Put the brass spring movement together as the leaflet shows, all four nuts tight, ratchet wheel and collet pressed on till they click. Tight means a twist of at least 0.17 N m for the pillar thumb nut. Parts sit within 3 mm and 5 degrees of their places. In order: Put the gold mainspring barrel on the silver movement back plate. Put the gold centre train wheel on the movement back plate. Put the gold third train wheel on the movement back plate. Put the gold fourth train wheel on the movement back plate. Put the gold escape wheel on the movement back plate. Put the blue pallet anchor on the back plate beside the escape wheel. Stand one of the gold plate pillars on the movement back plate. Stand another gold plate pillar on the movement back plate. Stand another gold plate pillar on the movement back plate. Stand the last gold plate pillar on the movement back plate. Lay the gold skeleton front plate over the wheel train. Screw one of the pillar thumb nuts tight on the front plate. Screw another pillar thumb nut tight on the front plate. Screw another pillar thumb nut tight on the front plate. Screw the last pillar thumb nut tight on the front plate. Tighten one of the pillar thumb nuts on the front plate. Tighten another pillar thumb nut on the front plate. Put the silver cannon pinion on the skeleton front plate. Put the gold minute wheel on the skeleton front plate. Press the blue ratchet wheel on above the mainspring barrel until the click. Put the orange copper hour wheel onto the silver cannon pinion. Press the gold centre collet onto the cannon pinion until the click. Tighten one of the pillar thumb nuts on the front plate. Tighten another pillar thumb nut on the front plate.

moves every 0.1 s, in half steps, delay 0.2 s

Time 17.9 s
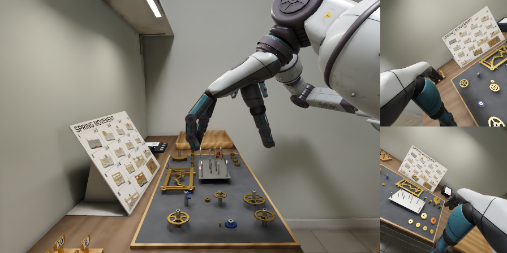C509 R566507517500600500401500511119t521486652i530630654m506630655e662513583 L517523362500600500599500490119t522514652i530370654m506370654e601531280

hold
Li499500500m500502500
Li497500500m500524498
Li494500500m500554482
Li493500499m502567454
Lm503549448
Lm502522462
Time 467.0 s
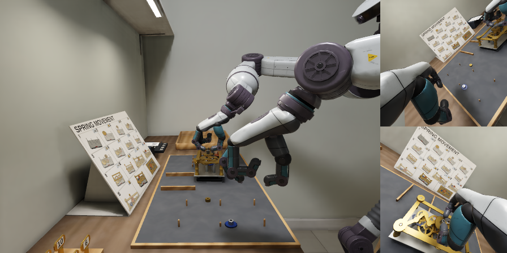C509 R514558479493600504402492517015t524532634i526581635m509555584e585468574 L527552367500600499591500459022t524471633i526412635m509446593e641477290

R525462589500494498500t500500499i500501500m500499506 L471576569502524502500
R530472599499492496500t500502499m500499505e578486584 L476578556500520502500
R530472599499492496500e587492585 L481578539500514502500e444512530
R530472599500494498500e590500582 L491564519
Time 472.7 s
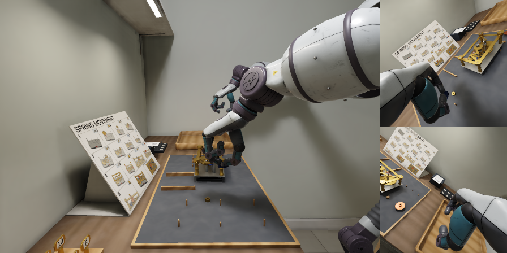C509 R544534577500600500400500494019t524531633i525586635m509554593e675483628 L518553415500600500589500454001t524459633i527431636m509444579e603469313

L495500608498486502500e426498579
L493498608500484502500e429496583
L495502606500484500500e432496588
L495500606500486500500e436496592
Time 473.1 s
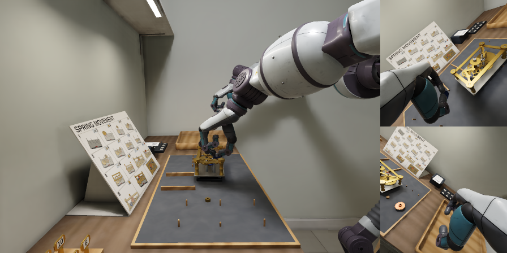C509 R544534577500600500400500494019t524531633i525586635m509554593e675483628 L516553438500600500594500465001t524459633i528431636m509444579e587467330

Re500502500 L495500608500486502500e441500595
L495500608498486502500e445504599
L495498606498484502500t501493498i501508496e450500604
L496502604500484500500i501509495e456500605
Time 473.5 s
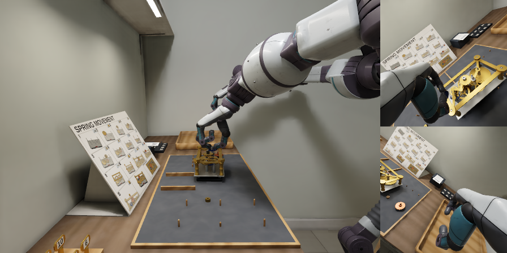C509 R544534577500600500400500494019t524531633i525586635m509554593e675484628 L516554458501600500597499475001t524459633i528431636m509444579e577467345

L496510600500486500500e462510602
L496516587500488502500t501492497e470516589
L497526553e482516557
L499528518500498502500
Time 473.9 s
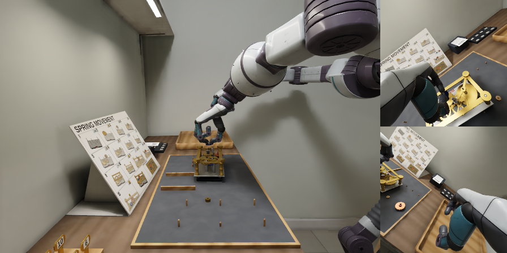C509 R544534577500600500400500494019t524531633i525586635m509554593e675483628 L514555483501600500599499487001t524459633i527431635m509444579e566469373

L500520500
Lt500495498i501506497
Lt500497499i501504498
hold
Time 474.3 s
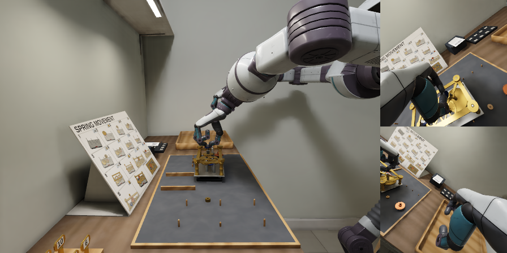C509 R544534577500600500400500494019t524531633i525586635m509554593e675483628 L514559488500600500599500489001t525459633i527431635m509444579e564471376

hold
Lm500500501
L500500498
hold
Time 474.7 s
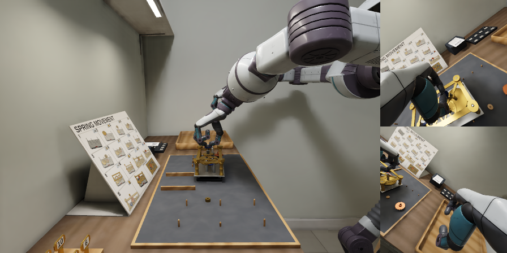C509 R544534577500600500400500494019t524531633i525586635m509554593e675483628 L514559488500600500599500489001t524460634i528431636m509444579e564471376

hold
hold
L501502508498500502500
L502502514497500506500
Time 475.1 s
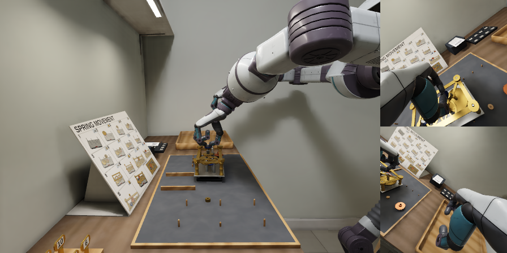C509 R544534577500600500400500494019t524531633i525586635m509554593e675483628 L514559488500600500599500489002t524460634i528431636m509444580e565471376

L504502518495500509500
L504502518495500509500
L502502514497500506500
L501502508
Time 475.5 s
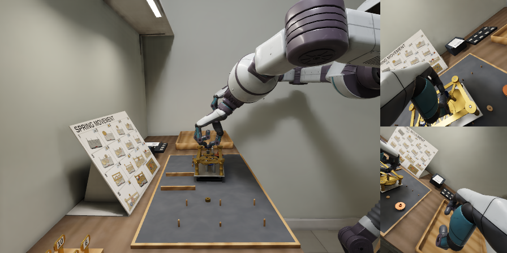C509 R544534577500600500400500494019t524531633i525586635m509554593e675483628 L515560491495600498599504489002t524460634i528431636m509444580e564471380

L501504504
L500504502
L500506500500510502500
L500508500500520502500e504496483
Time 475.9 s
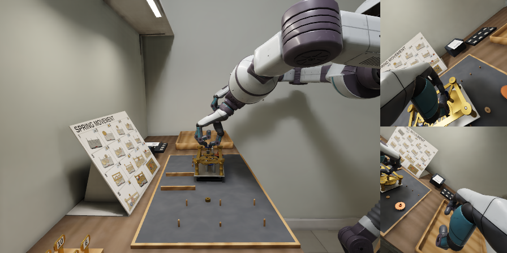C509 R544534577500600500400500494019t524531633i525586635m509554593e675483628 L515560492493600497599506489002t524460634i528431636m509444580e563472382

L500510498500526500500
L500506500500526500500
L500506498500524500500t501495498i501505497m500500499
L500504498502518500500t501494498i501506497
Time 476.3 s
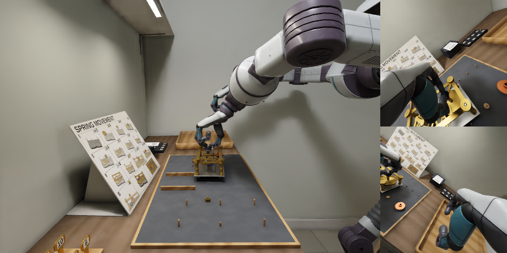C509 R544534577500600500400500494019t524531633i525586635m509554593e675483628 L515562492492600497596507474002t524460634i528431636m509444580e564472378

L500502500502510500500t501493497i501507496
hold
hold
Lt501497499i501504497
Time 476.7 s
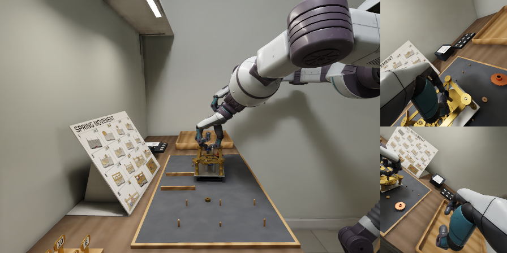C509 R544534577500600500400500494019t524531633i525586635m509554593e675483628 L514563492492600498593507464001t525459633i527431636m509444579e565472375

L500502500
L500510498t500497499
L502518500500500498500i501504498m500500501
L500518500
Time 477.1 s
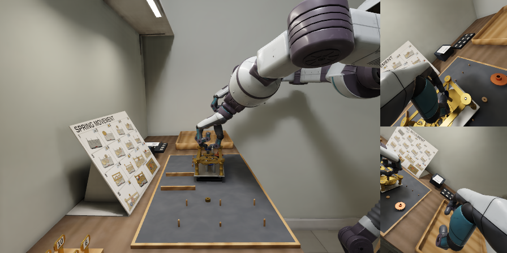C509 R544534577500600500400500494019t524531633i525586635m509554593e675483628 L514563492492600499593507464002t525460633i527431635m509444579e564473375

L500518498t500496499i501505498e499504504
L500522498t501495499i501506498m500500499
L500526498t501494499i501507498
Lt500493498
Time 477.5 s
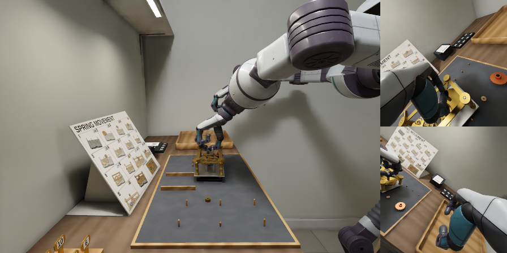C509 R544534577500600500400500494019t524531633i525586635m509554593e675483628 L515564492492600499593507464002t525459632i528430634m509444580e564473376

Lt500492498i501508497
L500518498
L500510498
L500502498
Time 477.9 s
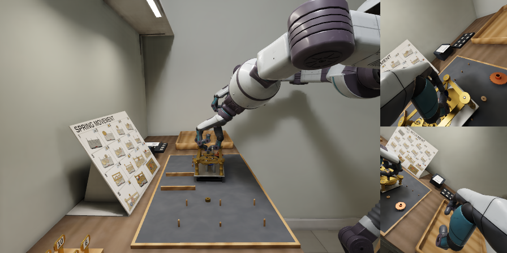C509 R544534577500600500400500494019t524531633i525586635m509554593e675483628 L514564492492600499593507464001t524459632i528430634m509444579e564473376

L500494498
L500494498
hold
hold
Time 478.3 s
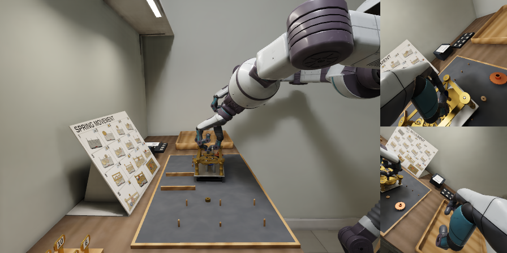C509 R544534577500600500400500494019t524531633i525586635m509554593e675483628 L514564492493600498593506464001t524458633i527431635m509444579e564473375

Rt500498500i500502500 L500498500500498500500t501494498i501507497
R500498500 L500498500500496500500t500498499i500502499
R500486498 Lt500501500i500499500
R497476492
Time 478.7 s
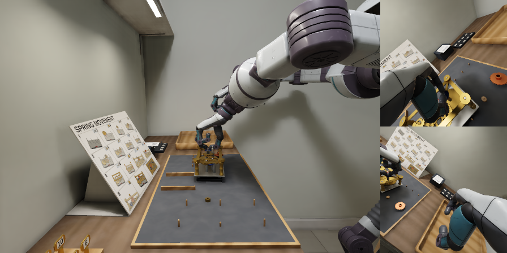C509 R544534577500600500400500494021t524530633i525587635m509554593e675483628 L515563492493600498594506465001t524458633i527431636m509444579e564473376

R492492469 Lt500501500i500499500
R484518442 L500498498t500501500i500499500
R478546426 L500488498t500503500i499497500
R477562422500498500500 L499474496t500506500i499491499m500501504e504476497
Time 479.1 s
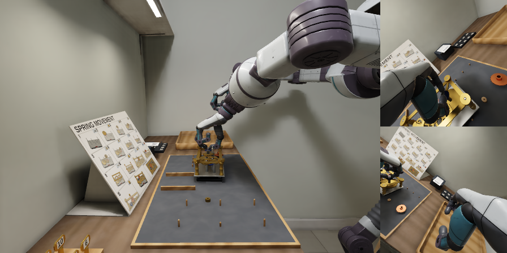C509 R542533571500600500400500494021t524529633i525588635m509554593e670481628 L515563492492600498594506466003t524460633i527429636m509444579e564473376

R479570422 L503454479t501509501i499488499m500500507e511466476
R479568424 L508442458500498500500t501509500i499489499m500500507e518464455
R481568422 L512452428502496500500t500505500i499494500m500500508e524466430
R481568420 L515472405502496498500t500501500m500500506e532478415
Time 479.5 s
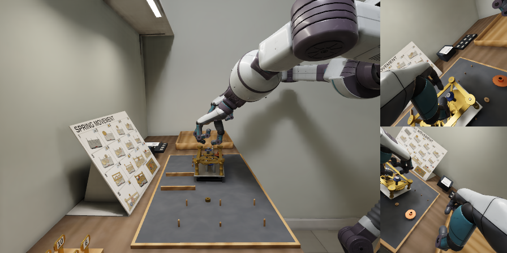C509 R537547554501600500400501494022t524529633i525588635m509554593e656478625 L515554488492600498594507466017t524468634i526417635m509445585e567467370

R479572420 L516484395499496496500m500501506e539490404
R477570422 L514480397500496498500t500499500e544484409
R483578440 L516484397500494498500e549486406
R488576457 L516480399502494498500e554488410
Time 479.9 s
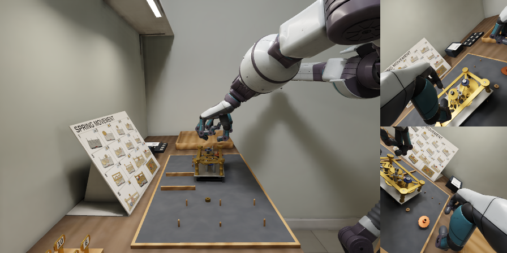C509 R533562537501600500400501494022t524529633i525588635m509554593e638478619 L519549466493600499595506469018t524469633i525415635m509446592e575463351

R497564478 L518482398499496496500e558496409
R499542492 L516482397499496496500e562496412
R500520500 L516482397500494498500e567494416
L516480397500494498500e570496422
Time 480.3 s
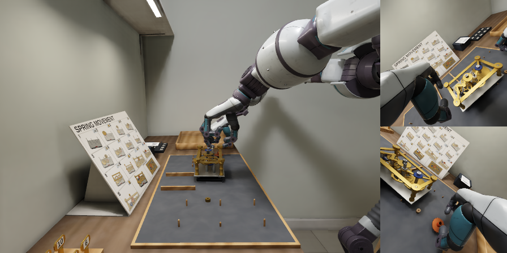C509 R531576531500600500400500494022t524529633i525588635m509554593e630481615 L522545444494600499596505473018t524469633i525415635m509446593e587462331

R502500502 L516482397e574502423
L516482397499496496500e577506427
L516484397499494496500e579508430
L516482399500494498500e582512434
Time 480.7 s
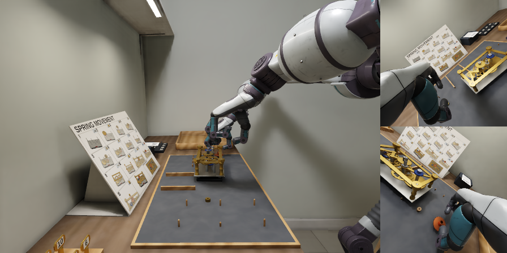C509 R531576531500600500400500493022t524529633i525588635m509554593e630482615 L525541422495600499597504476018t524469633i525415635m509446593e604462314

L516480397500496498500e586514437
L516482397500496498500e585520444
L516484397500494498500e584522450
L514482397500494498500e583522456
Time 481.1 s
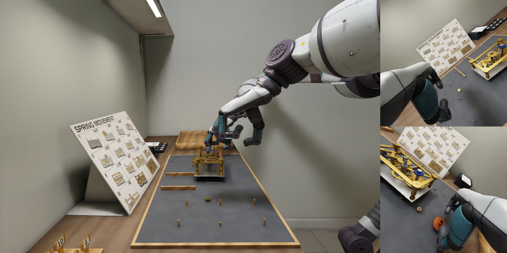C509 R531576531500600500400500493022t524529633i525588635m509554593e630481615 L529537399497600500598503479018t524469633i525415635m509446593e622466300

L516482397499496496500e583524460
L516480397500496498500
L516480397500494498500
L516484397
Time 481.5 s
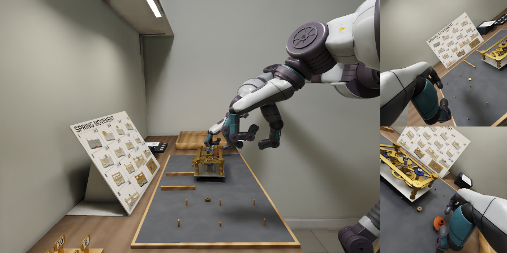C509 R531576531500600500400500493022t524529633i525588635m509554593e630482615 L532533377498600500598502483018t524469633i525415635m509446593e641472290

L514482397500496498500
L514484399500494498500
L515494405500494498500
L514510415
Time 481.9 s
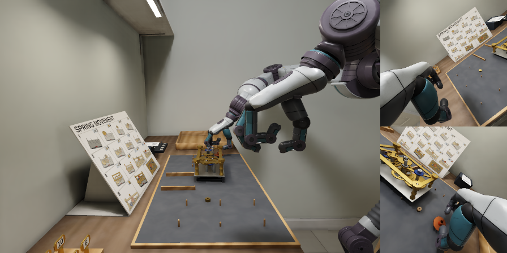C509 R531576531500600500400500493022t524529633i525588635m509554593e630482615 L536529355499600500599501486018t524469633i525415635m509446593e658480285

L509522446498498498500
L503528479
L497520496
L498506500
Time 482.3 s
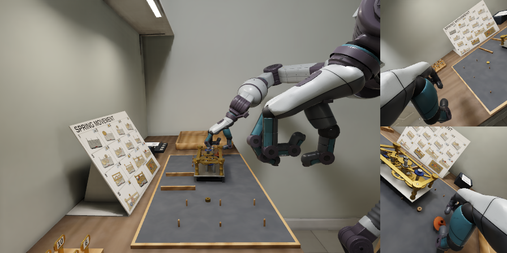C509 R531576531500600500400500493022t524529633i525588635m509554593e630482615 L538533342500600500599500488018t524469633i525415635m509446593e665484284

hold
hold
R498504498t500501500i500498500
R498510498t500505500i500495500
